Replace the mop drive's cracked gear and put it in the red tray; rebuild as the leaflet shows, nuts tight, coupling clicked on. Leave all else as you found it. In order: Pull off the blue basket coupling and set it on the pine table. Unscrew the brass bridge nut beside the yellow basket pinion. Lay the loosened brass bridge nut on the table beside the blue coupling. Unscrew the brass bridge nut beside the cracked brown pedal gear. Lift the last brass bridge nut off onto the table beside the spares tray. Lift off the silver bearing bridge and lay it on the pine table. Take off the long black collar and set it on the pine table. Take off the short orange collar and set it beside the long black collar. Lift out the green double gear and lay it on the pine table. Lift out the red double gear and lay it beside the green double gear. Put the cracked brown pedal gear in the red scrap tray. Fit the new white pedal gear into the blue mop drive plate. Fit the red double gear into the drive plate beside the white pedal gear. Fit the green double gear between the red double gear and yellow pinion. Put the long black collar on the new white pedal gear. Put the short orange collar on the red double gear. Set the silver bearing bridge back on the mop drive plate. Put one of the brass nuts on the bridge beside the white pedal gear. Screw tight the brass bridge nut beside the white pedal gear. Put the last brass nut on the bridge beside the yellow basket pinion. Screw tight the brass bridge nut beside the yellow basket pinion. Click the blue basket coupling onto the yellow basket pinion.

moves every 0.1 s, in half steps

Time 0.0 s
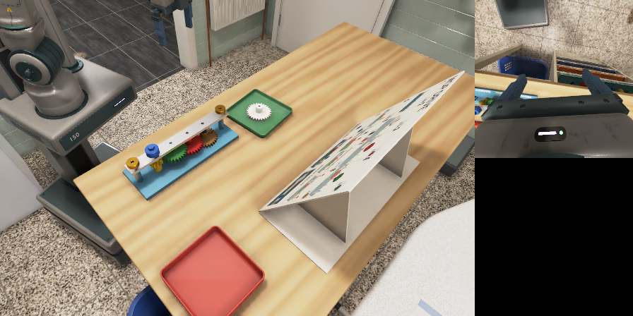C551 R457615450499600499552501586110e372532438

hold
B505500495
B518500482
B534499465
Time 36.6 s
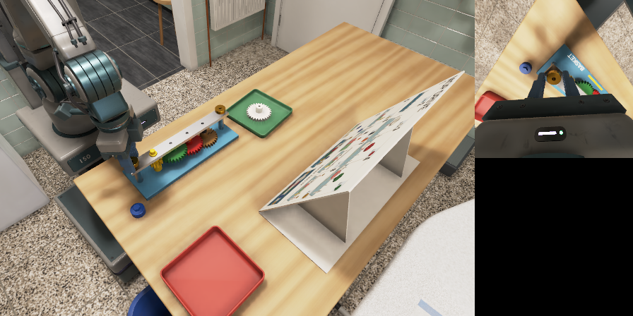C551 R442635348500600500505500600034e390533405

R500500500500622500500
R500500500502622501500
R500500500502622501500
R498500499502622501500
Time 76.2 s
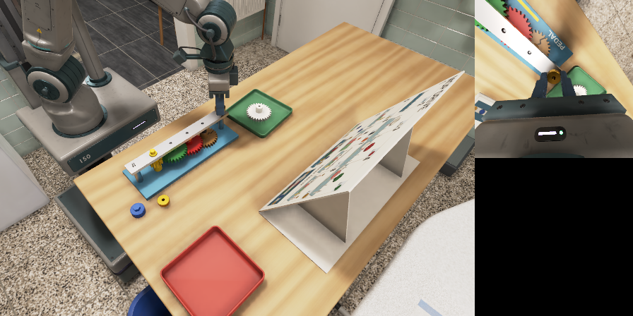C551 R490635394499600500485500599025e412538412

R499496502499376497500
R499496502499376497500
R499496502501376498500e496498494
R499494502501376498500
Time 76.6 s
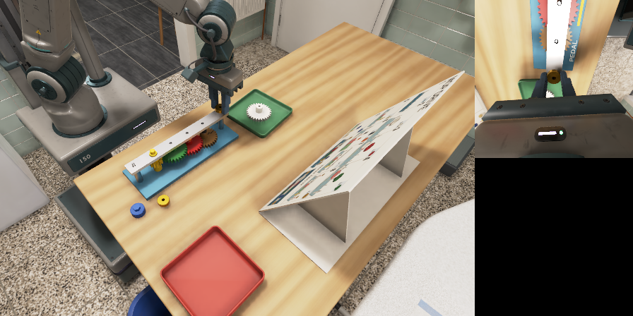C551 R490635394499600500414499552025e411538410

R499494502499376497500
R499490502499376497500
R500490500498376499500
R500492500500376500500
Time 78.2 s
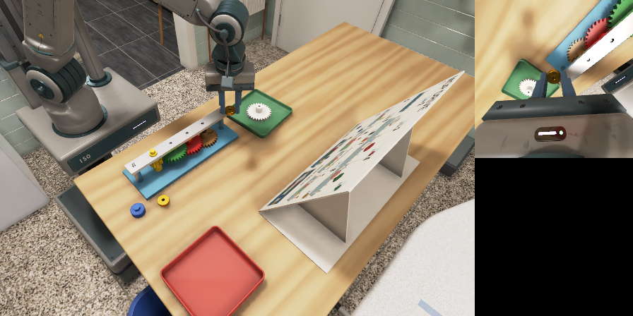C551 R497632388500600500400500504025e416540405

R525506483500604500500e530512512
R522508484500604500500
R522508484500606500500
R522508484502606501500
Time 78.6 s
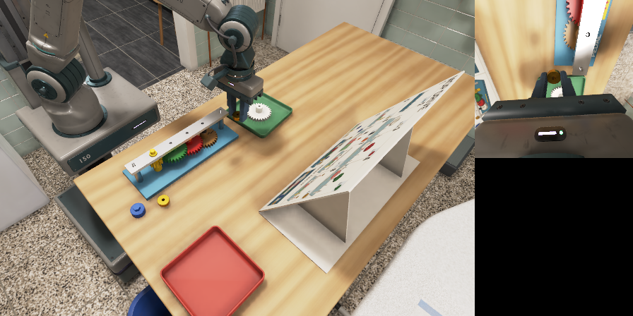C551 R502634386500600500423500564025e421542407

R522510484502604501500
R520512484502604501500
R519516488502606501500
R517518487500606500500
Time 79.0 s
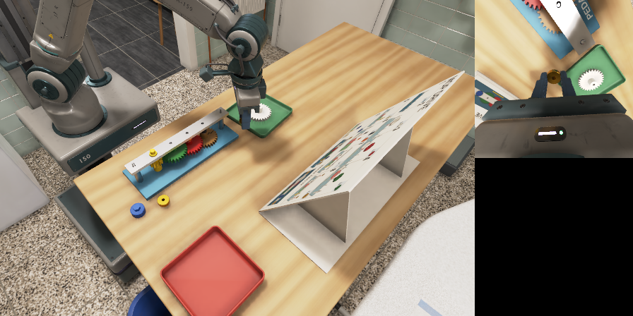C551 R506637382500600500496500600025e427545408

R517522489499604502500e531518521
R515524488502604501500e531520521
R514528490502604501500
R511532491502604501500
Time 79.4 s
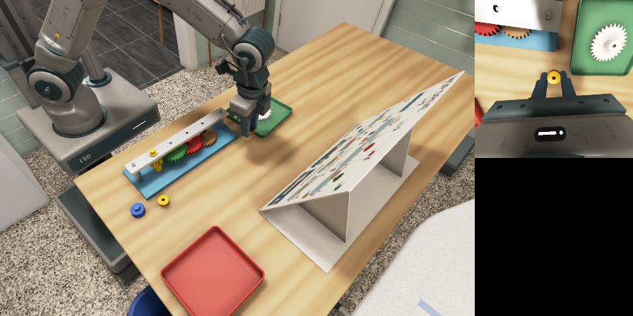C551 R509641380500600500557500582025e433549412

R508536494502598501500
R505538498500588500500
R501526498500554500500
R501510498500522500500
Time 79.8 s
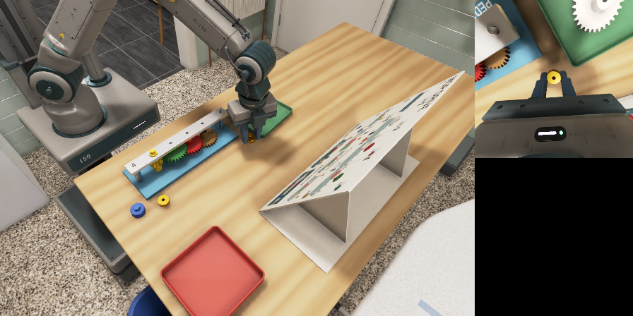C551 R510648380500600500593500537025e438553415

hold
R500498500
hold
hold
R500514500
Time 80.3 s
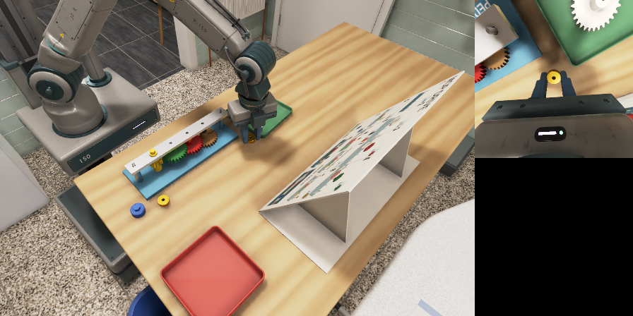C551 R510648379500600500593500536025e438553415

R500528500
R500530500
R500522500
R498510499
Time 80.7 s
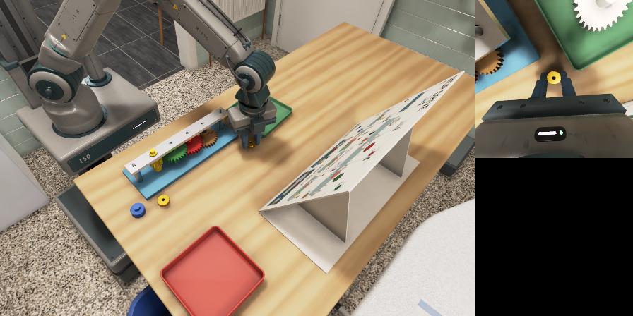C551 R510654379500600500593500536025e440554415

hold
hold
R500502500499500502519
hold
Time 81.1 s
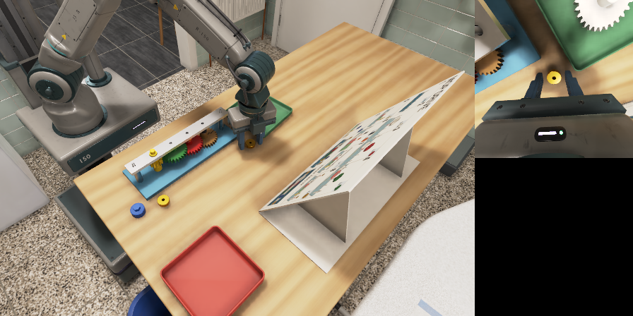C551 R510654379500600500593500536043e440554415

hold
hold
R498496499
R496478499
R490454499500496500500
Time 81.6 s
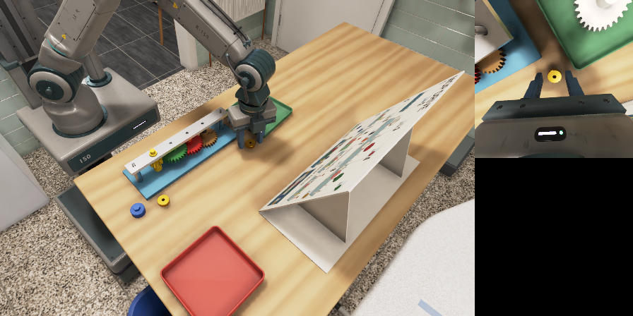C551 R510651379500600500593500536044e439554415

R474430495501470498500
R454422493501438498500
R435434486498414499500
R427456485498402499500
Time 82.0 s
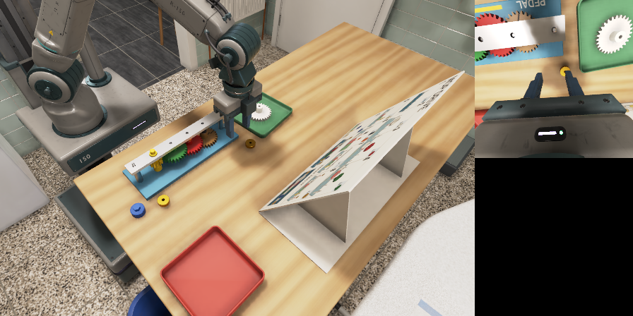C551 R500637377500600500568500573044e427545413

R427476485498396499500
R427482485500394500500
R427486485497394501500
R427488485498394499500
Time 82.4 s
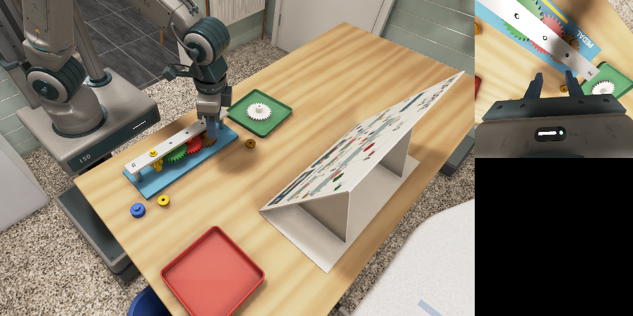C551 R485634375500600500500500600044e413538409

R422486486498392499500
R419486483500396500500
R423486484497414501500
R434490488499438502500
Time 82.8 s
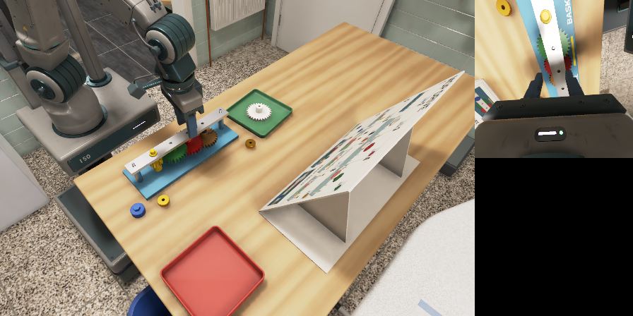C551 R469631371500600500438500579044e399534409

R462492493499466502500
R486498497
hold
R500500500500500500500
hold
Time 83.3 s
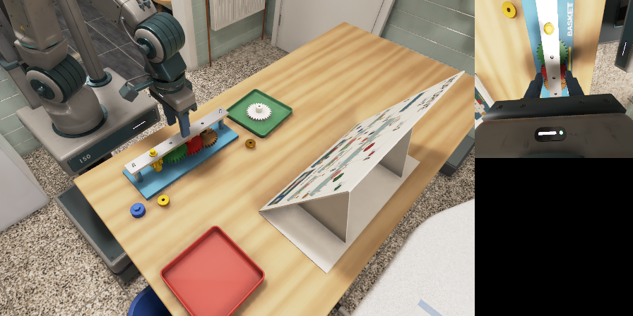C551 R466630371500600500431500572044e396533409

hold
R500518500
R500534500
R501540498
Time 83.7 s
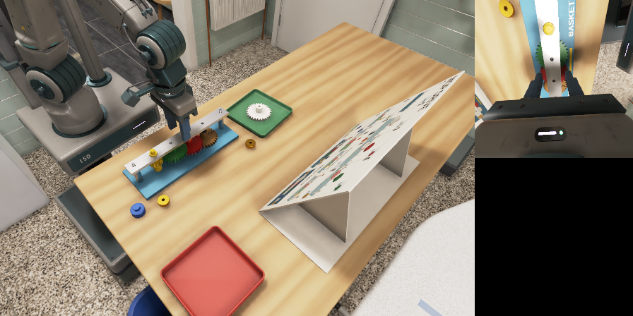C551 R466635371500600500431500572044e397533409

R501532498
R500518500
hold
R500500500
hold
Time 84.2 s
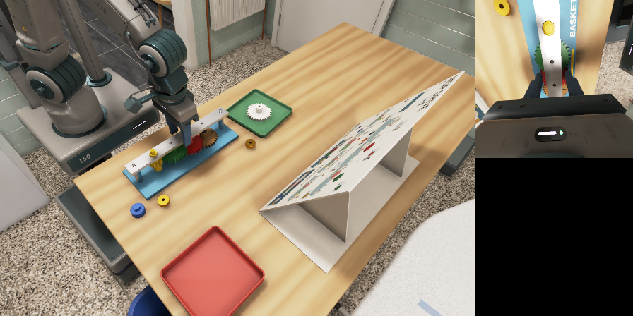C551 R466638371500600500431500572044e399534408

R500500500500500500460
R500500500500500500460
R500500500500500500460
R500500500500500500490
R500498500500500500490
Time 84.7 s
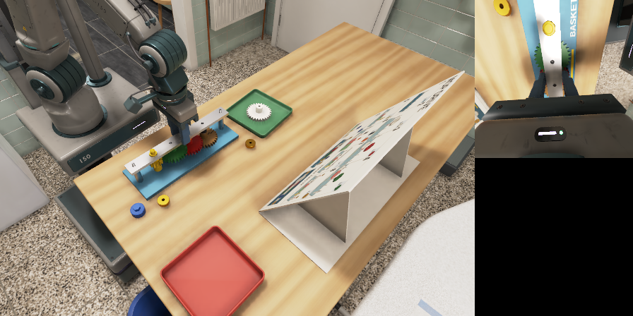C551 R466638371500600500431500572032e399534408

R500488500500500500490
R500474500
R501458498
R504450493
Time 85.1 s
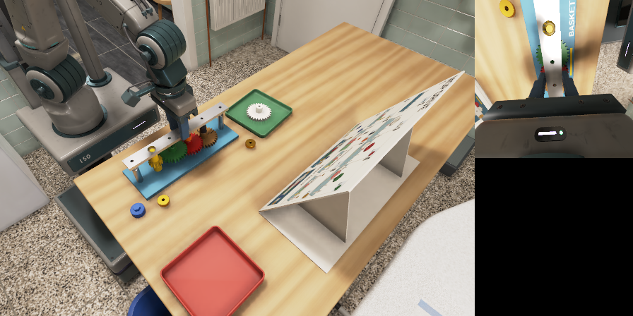C551 R466632371500600500431500572032e397533409

R524454474
R546470452
R562504437e574522475
R566536432
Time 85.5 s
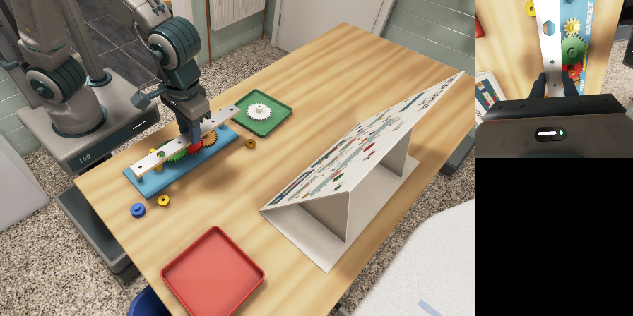C551 R474628362499600500431499572032e404536406

R566552430
R567556428
R566558430
R565558434
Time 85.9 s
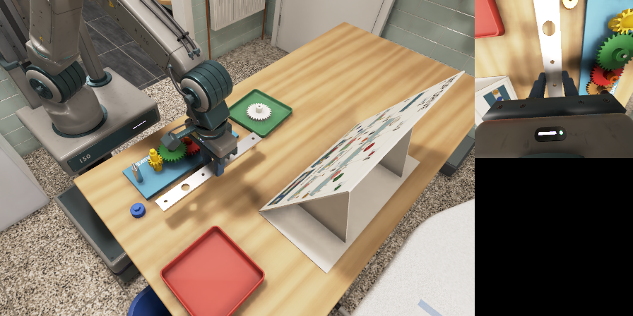C551 R489641347499600500431499572032e422545396

R553552444
R538544458
R519526477499502497500
hold
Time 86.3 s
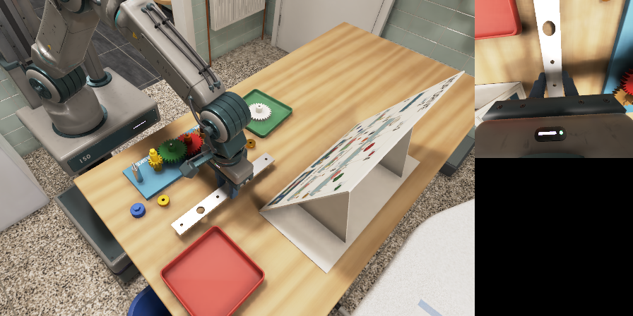C551 R496649339500600500431500573032e432553389

hold
hold
R500514500
R500528500
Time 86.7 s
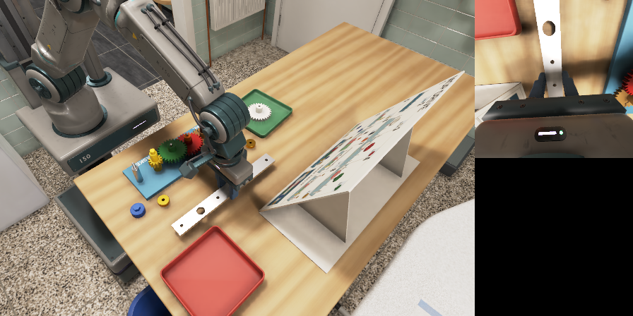C551 R496650339500600500431500573032e432553389

R500532500
R500522500
R499508502
R499502502
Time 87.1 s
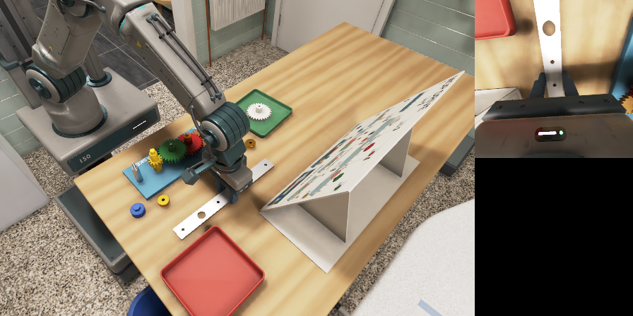C551 R496655339500600500431500573032e433555388

hold
hold
R500500500500500500513
hold
hold
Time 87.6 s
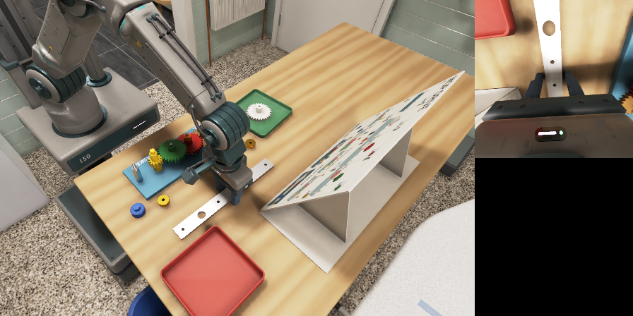C551 R496655339500600500431500573045e433555388

hold
R499490504500504500500
R497472509500510500500
R488458528502530501500
R477458555502562501500e475466553
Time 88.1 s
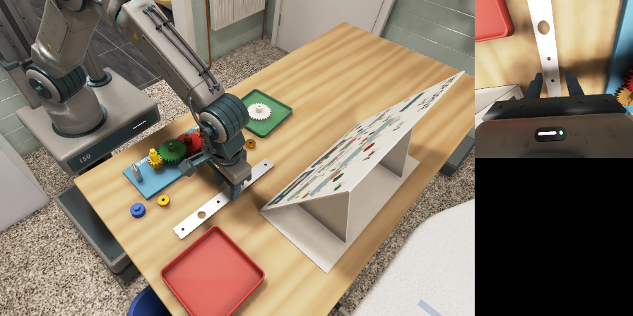C551 R495651341500600500435500576045e431552391

R471464572502586501500e470462568
R472470575502596501500e470464568
R473476567502600501500
R473478565501600503500
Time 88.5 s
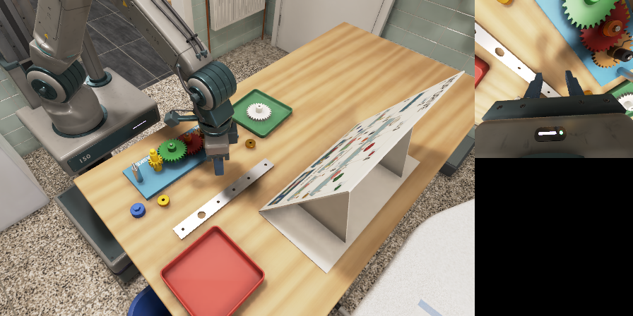C551 R490644355500600500489500599045e425545404

R472478564501600503500
R472476562501600503500
R473476567502600501500
R472474575504600501500
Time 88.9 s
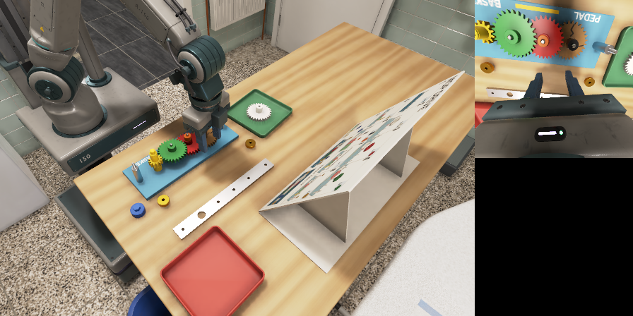C551 R484638369500600499564500577045e417540413

R471474572503588503500
R474478563501566503500
R483484543499542502500
R491492520
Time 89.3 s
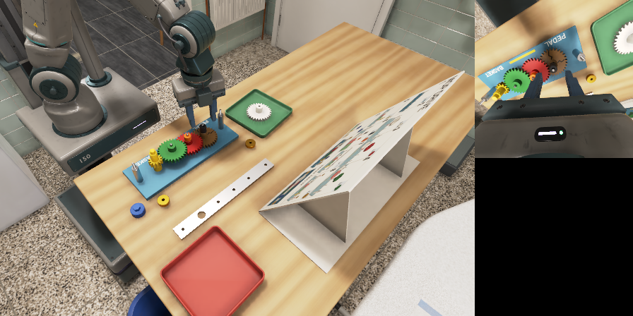C551 R479634382500600499593500538045e408536418

hold
R500502500502500501500
hold
hold
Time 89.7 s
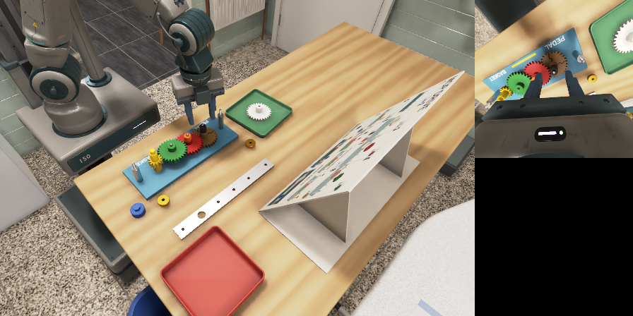C551 R479634383500600500593500536045e408536418

R500520500500500500486e512504508
R500540500
R502548501
R500540500
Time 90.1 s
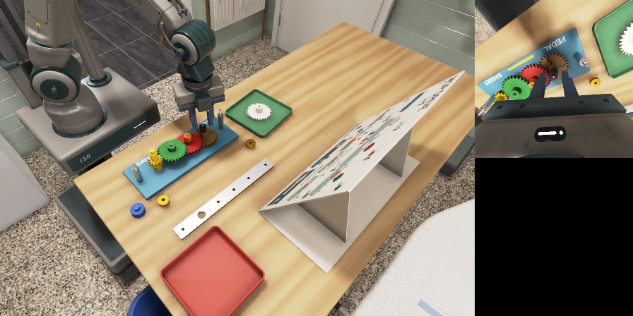C551 R479640383499600500593501536031e411537420

R498522499
hold
R500500500
hold
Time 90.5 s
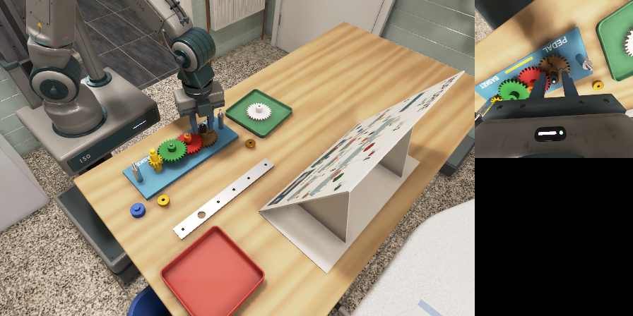C551 R479643383499600500593501536031e413538420

R500500500501500498470
hold
R500500500500500500500
hold
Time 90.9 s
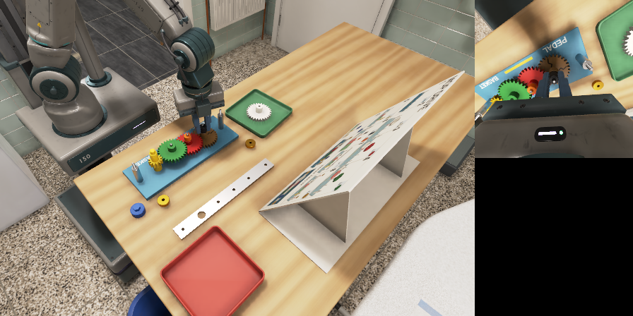C551 R479643383500600500593500536016e413538419

R500498500
R500486500
R500472500
R500464500
